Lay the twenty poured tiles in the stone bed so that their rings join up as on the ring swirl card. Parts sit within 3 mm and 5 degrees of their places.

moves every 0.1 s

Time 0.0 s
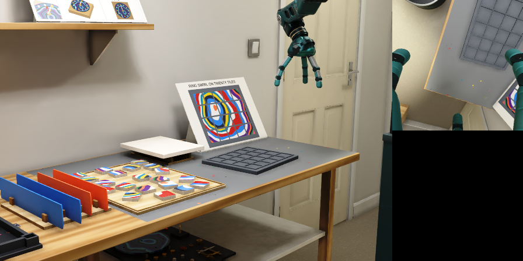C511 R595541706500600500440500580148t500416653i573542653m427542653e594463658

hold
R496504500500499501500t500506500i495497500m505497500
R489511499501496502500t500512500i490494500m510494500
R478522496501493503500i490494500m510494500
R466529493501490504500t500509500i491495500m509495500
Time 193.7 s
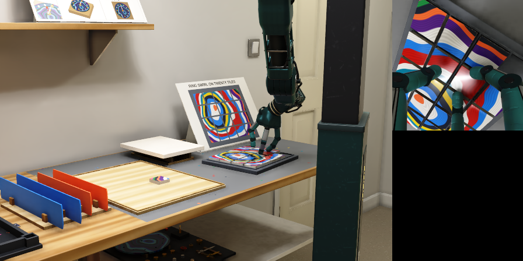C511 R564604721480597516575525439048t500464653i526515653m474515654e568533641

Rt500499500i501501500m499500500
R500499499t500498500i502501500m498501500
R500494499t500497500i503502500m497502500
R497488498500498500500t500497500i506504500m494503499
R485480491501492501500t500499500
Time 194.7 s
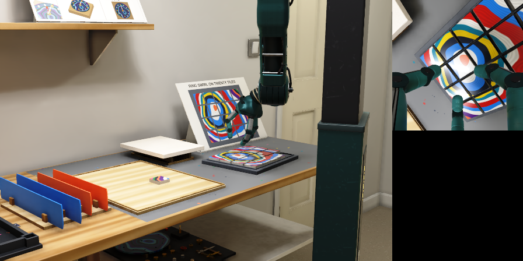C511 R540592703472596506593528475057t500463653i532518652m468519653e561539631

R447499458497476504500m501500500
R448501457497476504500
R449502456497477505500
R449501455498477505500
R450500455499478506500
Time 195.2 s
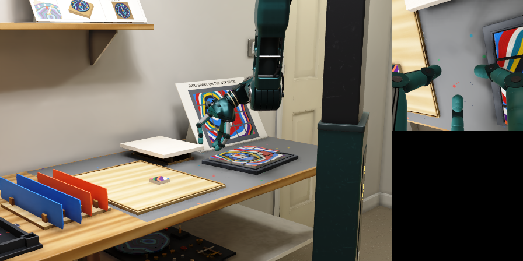C511 R513592680467594489593534513057t500463653i532518652m468518653e553542623

R450499455499478507500
R451499454499478507500
R452500454499479507500
R453502453500479507500
R454505452500480506500
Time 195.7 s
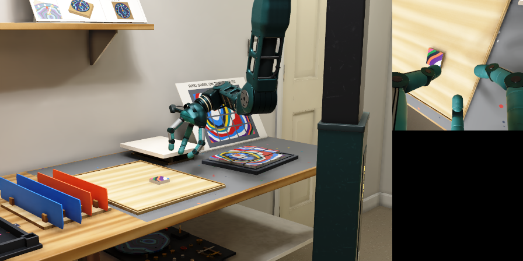C511 R488592655464590476577544546057t500463653i532518652m468518653e548544617

R456512454500482505500
R460518458499485504500
R470518468499489503500
R481514479499493501500
R490508490500497501500
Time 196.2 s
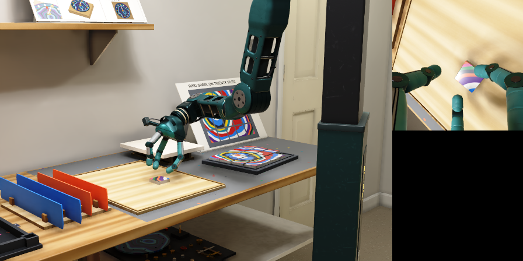C511 R473600637467588467564547561057t500463653i532518652m468518653e542543615

hold
hold
hold
R501505500
R501510500500499500500
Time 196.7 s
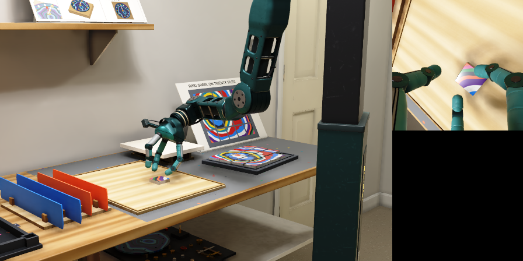C511 R473601637466588467564547561057t500463653i532518652m468518653e542543615

R501511500
R500510500
R500508500
R500506500
hold
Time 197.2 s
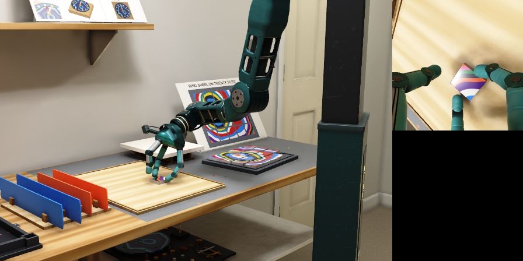C511 R473606637466588467563547562057t500463653i532518652m468518653e541543617

hold
hold
R500500500i492495500m508495500
hold
hold
Ri493496500m504497499
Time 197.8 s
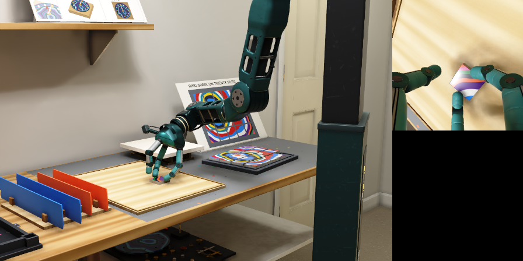C511 R473605637466588467563547562048t500463653i527515653m474515653e541543617

Ri491495499m506497498
Ri489494498m508495497
Ri488493496m510494496
Ri486492494m513493495
Ri486492493m515491494
hold
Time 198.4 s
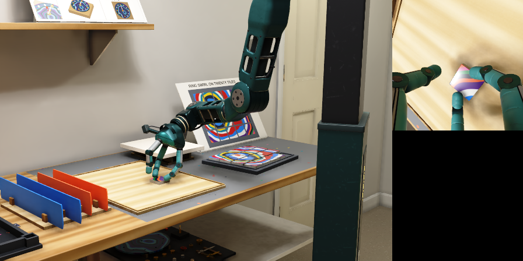C511 R473605637466588468563547562048t500463653i526515654m474515653e541543617

hold
R500494500
R501487501501499500500
R507481507510496502500
R516478514520492504500
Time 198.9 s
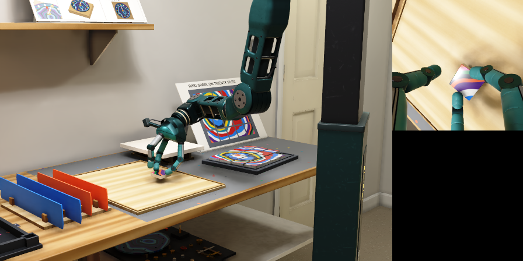C511 R475600640466590474560542568048t500463653i526515653m474515653e543543615

R525475521530488504500
R531473527536486504500
R535476530538484502500
R538480532539482498500
R539486533538480494500
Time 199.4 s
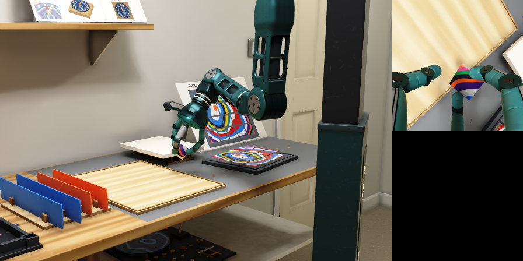C511 R492588656462589524535489593048t500463653i526515653m474515653e552545603

R541491534537478491500
R543497534534476486500
R545500533531475481500
R546503532527474477500
R547504532524473474500
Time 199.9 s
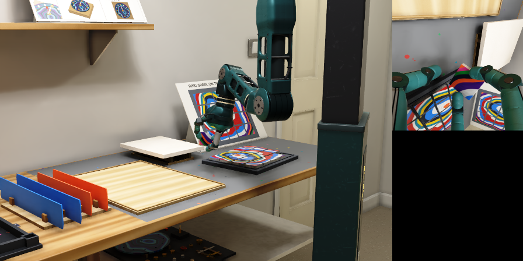C511 R515586674467577555483438576048t500463653i525515653m474515653e555545596

R546504531520472472500
R545503531516471470500
R545502531512471469500
R545500532510471468500
R545499532506471467500
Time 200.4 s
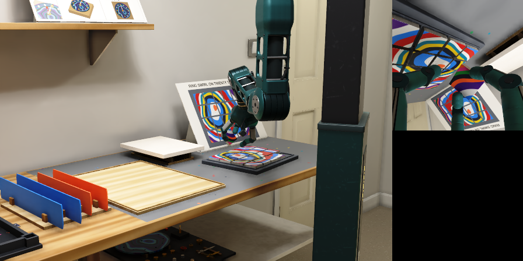C511 R539587690476577559421449534048t500463653i526515653m474515653e554545599

R546499533504471466500
R546499532501472466500
R546500531499472466500
R545501531496472465500
R544504530494472465500
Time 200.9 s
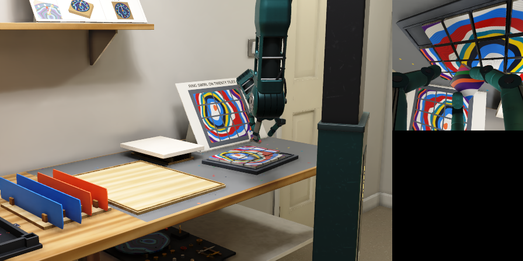C511 R563587706497587549401505486048t500463653i526515653m474515653e553545609

R542508529493472466500
R540513528491473467500
R538518527489473469500
R534521525488474471500
R526520519490479478500
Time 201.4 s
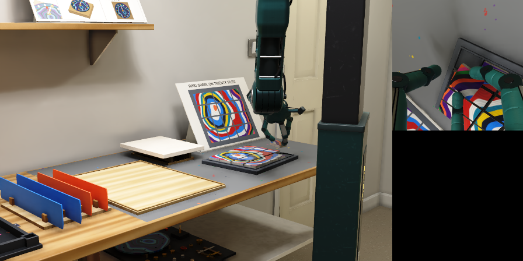C511 R583595720525589538434544440048t500463653i526515653m474515653e554543620

R517516512492485485500
R509509506496492493500
hold
R500500500500499500500
hold
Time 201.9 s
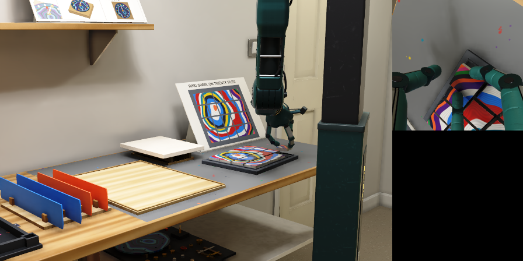C511 R586598722529588536445547431048t500463653i526515653m474515653e556542624

hold
R500505499500501501500
R500510498500501502500
R500511499
R500510500
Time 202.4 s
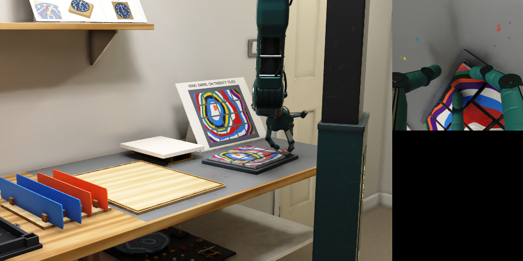C511 R586602722528589536443546431048t500463653i526515653m474515653e556542625

R500508500
R500506500
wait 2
Ri498499499m502499499
Ri499500500m501500500
Rt500499500i501500500m499500500
R500499500t500498500i501501500m499501500
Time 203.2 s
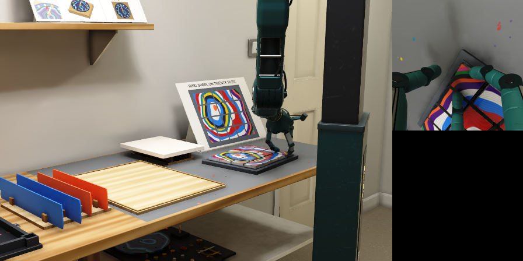C511 R586604722528589536443546432048t500463653i526515653m473515653e556541626

R500494500t500497500i502501500m498501500
R502487500500501500500t500497500i505503500m495503500
R510476503501505498500t500499500i506503500
R519465507504509496500t500502500i504502499m497502499
R526457510506511494500t500503500
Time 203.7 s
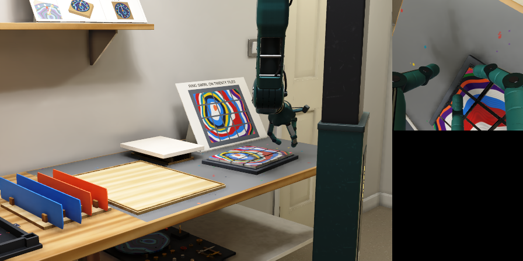C511 R590594723533587536440549436058t500461653i531518653m469518653e556541626

R528456510506512494500
R522465507504510495500
R514476505503507496500
R507489502
hold
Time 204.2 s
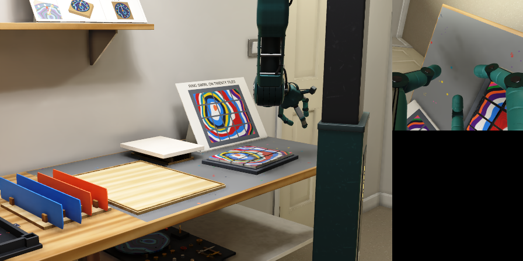C511 R600579727544582537436558449056t500463653i531518652m468518652e557540631

hold
hold
hold
hold
hold
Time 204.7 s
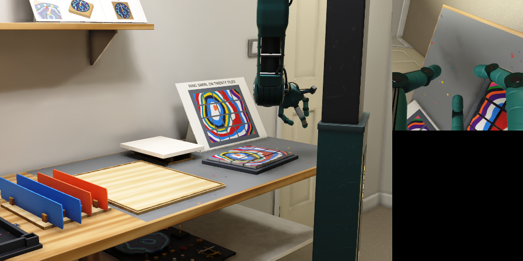C511 R600579727545582537436558449056t500463653i532518652m468518652e557540631

hold
hold
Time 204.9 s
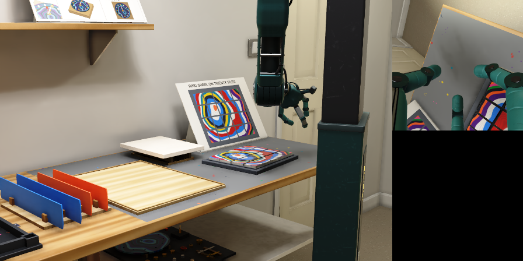C511 R600579727545582537436558449056t500463653i532518652m468518652e557540631

hold
hold
hold
hold
hold
hold
R500499500
done
